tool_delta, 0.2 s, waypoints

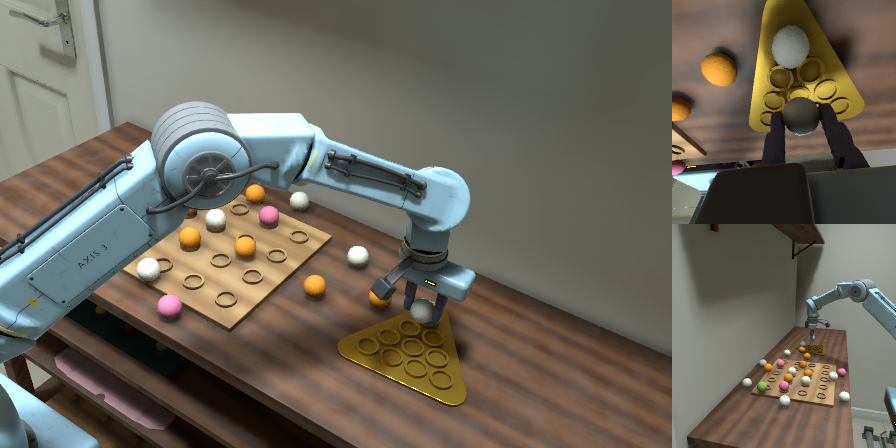R 175 677 728, 0 100 0, 87 0 -49, 35. Base. Camera 758, 5 59 80, 100 -8 0

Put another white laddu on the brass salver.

R513517508500501499498 B500500500
